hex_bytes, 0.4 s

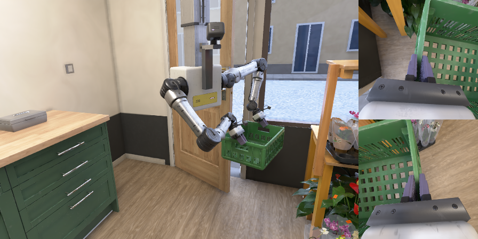R 385 575 1298, 49 77 -41, -64 0 -77, 10. L 633 572 1599, 50 77 -41, -64 1 -77, 10. Base. Camera 1364, -1 30 95, 100 4 0

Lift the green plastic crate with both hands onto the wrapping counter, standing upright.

91A7FF6A3800800800FFF9268056B0800800800FFF800800800
